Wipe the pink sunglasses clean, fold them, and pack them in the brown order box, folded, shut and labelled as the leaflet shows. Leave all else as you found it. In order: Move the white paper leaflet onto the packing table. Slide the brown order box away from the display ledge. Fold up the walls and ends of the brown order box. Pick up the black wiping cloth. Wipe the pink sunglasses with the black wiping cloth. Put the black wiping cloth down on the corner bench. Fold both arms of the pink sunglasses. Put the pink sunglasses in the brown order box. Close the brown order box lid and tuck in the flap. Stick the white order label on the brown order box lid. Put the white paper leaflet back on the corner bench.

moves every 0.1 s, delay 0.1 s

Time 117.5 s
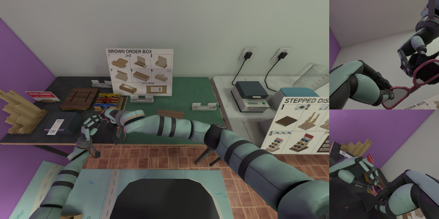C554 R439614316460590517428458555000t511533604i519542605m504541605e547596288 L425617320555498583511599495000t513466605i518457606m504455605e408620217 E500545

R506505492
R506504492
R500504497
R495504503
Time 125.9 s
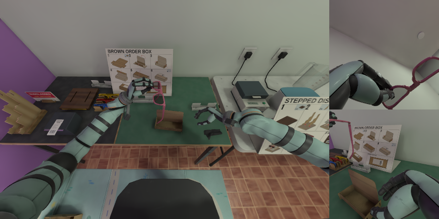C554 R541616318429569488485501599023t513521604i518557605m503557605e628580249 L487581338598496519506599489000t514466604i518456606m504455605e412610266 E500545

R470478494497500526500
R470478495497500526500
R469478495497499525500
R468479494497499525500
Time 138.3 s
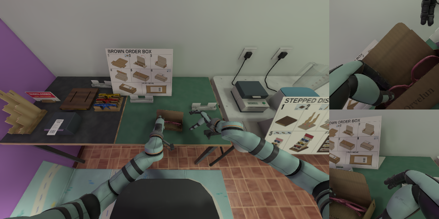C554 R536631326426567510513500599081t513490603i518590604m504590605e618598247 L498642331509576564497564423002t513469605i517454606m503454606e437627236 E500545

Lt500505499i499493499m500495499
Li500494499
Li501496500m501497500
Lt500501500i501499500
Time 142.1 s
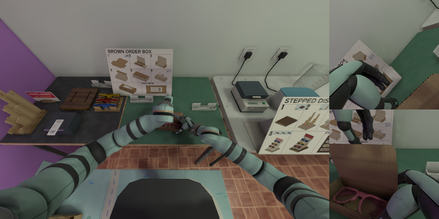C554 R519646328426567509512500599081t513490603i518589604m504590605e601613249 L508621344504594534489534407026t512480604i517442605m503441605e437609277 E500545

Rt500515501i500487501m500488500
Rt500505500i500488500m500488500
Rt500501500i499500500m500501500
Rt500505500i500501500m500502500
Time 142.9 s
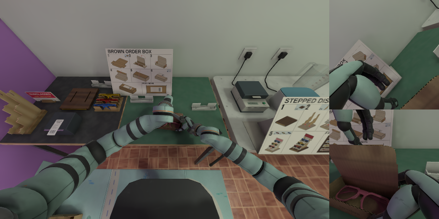C554 R519646328426567509512500599059t513506604i518577605m504578605e601613249 L508622344504594534489534407026t512480604i517442605m503441605e437609277 E500545

Rt500507500m500497500 L496505477500501500500
L495506475
L496508476500501500500
L496511478
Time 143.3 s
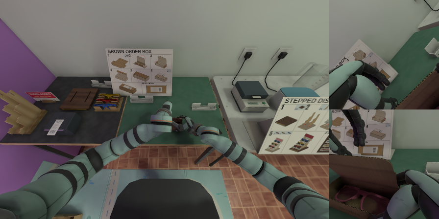C554 R519646328426567509512500599058t512506604i518576605m504577605e601613249 L506623336504594534488534407026t512480604i517442605m503441605e435613271 E500545

L496514480499500500500e495506489
L497516481498500500500t500501500e495505491
L498514486498500500500t500502500
L498507493
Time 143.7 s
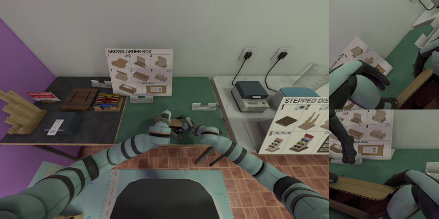C554 R520646328426567509512500599058t512506604i518576605m504577605e602613249 L505629327505594533487533406025t513479604i517442605m503441605e432617266 E500545

L499502498
hold
Rt502507500
Rt501504500i500498500m500499500 Lt500502501
Rt499500500i500500501m500501500
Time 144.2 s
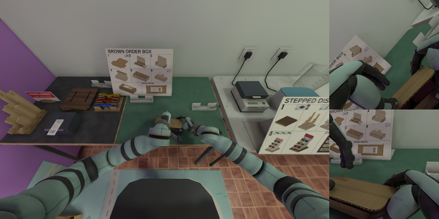C554 R520646328426567509512500599058t512506604i518576605m504577605e602613249 L505630325504595532487532406026t513480604i517442605m503441605e432617265 E500545

Rt500499500i500501500
Rt500498500i500502500m500502500 Lt501502500
Rt500498500i500502500m500503500
Rt500497500i500503500m500503500
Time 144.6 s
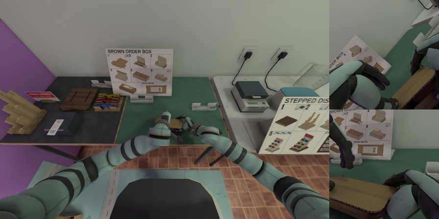C554 R520646328426567509512500599061t512505604i518577605m504578605e602613249 L505630325504595532487532406027t513481605i517442605m503441605e432617265 E500545

Rt500490500i500508500m500508500
Rt501486499i500510499m500509500
Lt500499500
hold
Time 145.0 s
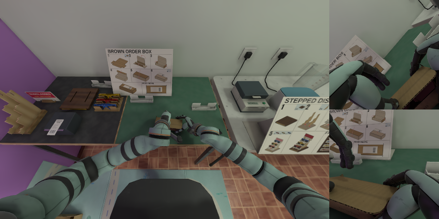C554 R520646328426567509512500599081t512493604i518587605m504587606e601613249 L505630325504595532487532406028t513482605i517442605m503441605e432617265 E500545

hold
hold
hold
hold
R505496499 Lt499500500
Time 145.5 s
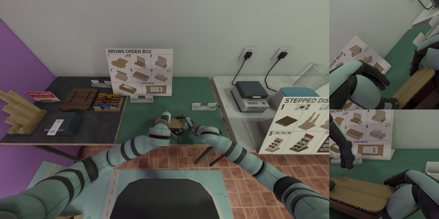C554 R520646328426567509512500599081t513490603i518589604m504589605e601613249 L505630325504595532487532406027t513480605i517442605m503441605e432617265 E500545

R514488499
R520482500500498499500
R522481501501494498500
R516485505502486496500 L499503499499500500500
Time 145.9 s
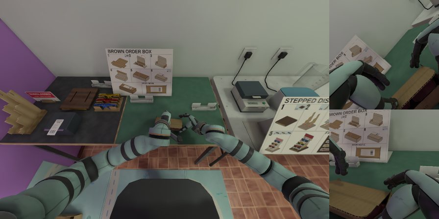C554 R525641328427567508511500599081t513490603i518589604m504589605e607608250 L505630325505595532487532406026t513480605i517442605m503441605e432617265 E500545

R506492510504476492500 L499506498497500501500
R502496512504474492500 L499507498497500501500
R503497510503480494500 L499505499497500500500
R502498507502485495500e497447539 L500504499498499500500
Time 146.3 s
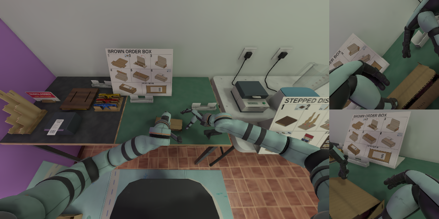C554 R529637330432573493485496599081t513490603i518589604m504589605e617586267 L505632325504596529487529405026t512480605i517442605m503441605e432618264 E500545

R501499507502487495500e492455534 L500504498498499500500
R501499509503487494500e492481518 L499504498498500500500
R499499511504480492500e491512505 L499505499498500500500
R495499511505472491500 L500507498497500500500t501501500
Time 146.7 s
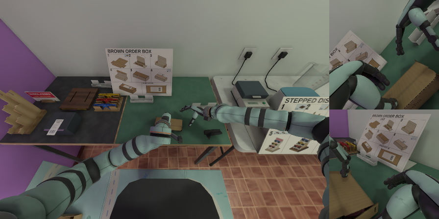C554 R531636334442579481460494592081t513490603i518589604m504589605e614570279 L505633324503597525488525404026t512480605i517442605m503441605e433618263 E500545

R489500512506469491500 L500509498496500501500
R482501513508469491500 L499508498496499501500
R473504511509470490500 L499508498496499500500
R464507510510470490500 L499508498497500500500
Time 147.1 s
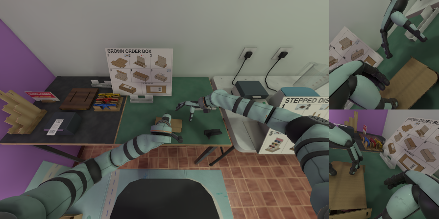C554 R527636339465588468424494564081t513490603i518589604m504589605e603579286 L505636323502598520488520403027t513481605i517442605m503441605e434618263 E500545

R461509509511471491500 L499508498497500500500
R462510507510473491500 L499508499497500500500
R474512500507482494500 L499509497504500500500
R487513493503493497500 L499509495512500499500t500499500
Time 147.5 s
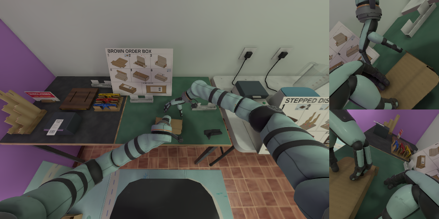C554 R512640344492596472403499524081t513490603i518589604m504589605e580580297 L505640323502599515488515402027t513481605i517442605m503441605e435619262 E500545

R495509489e503499499 L500509495516500498500e485499496
R498505488501500500500 L499510497518500497500e485498497
R499503493 L499511499519500497500e488499497
R499502498 L499511501520500498500t501502500
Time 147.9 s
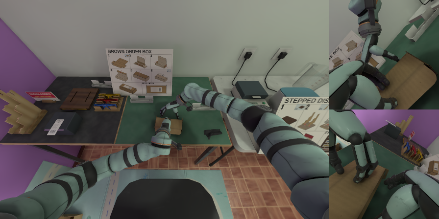C554 R509644341496597474402501517081t513490603i518589604m504589605e578581297 L505641322504594533489533406026t512479604i517441605m503441605e430619261 E500545

L499510501520500498500
R499500499 L499509501519500497500m500502500
L499506500512501498500
L499504500504501499500
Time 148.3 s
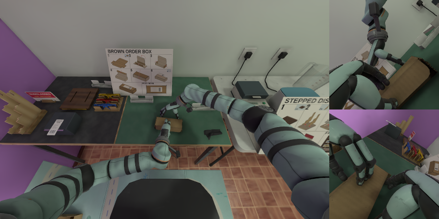C554 R509645340496597474402500517081t512490603i518589604m504589605e578582297 L505644323506580559491560420027t513480604i517442605m503440605e428620258 E500545

Ri500501500
hold
Rt502500500 Li501499500m500502499
L499499502498500500500m500503499
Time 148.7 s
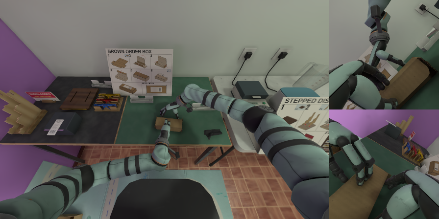C554 R509644340496597474402500517081t512490603i517589604m504589605e578582297 L505644323508576565491566425027t513480604i517442605m503440605e427620258 E500545

Rt503500500 L500494503496500501500t500501501
Ri501501500 L500491503495500501500t500497500i500502500m500501500
L499490501495500500500t500492499i499505499
L499490501496500500500t500496499i499500500m500498500e500497506
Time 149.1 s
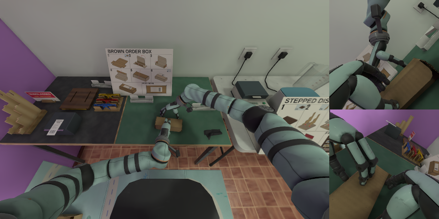C554 R509644340496597474402500517081t512489603i517589604m504589605e578581296 L505642324507579561490561422030t513484605i518441605m503443605e427619259 E500545

Ri502501500 L500490501497500500500m500499500
L500491502497500500500
L500493503496500501500t501498500
L500496504
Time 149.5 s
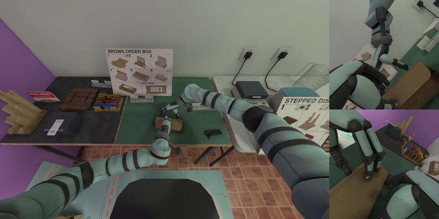C554 R509644339496597474402500517081t513490603i518590604m504589605e579581296 L506638324507583556490556418028t512482604i517441605m503441605e428619260 E500545

L500499505499500500500t501497500
Rt502500499 L500500506499500500500t501496500
L500501506498500500500
L500504504496500500500
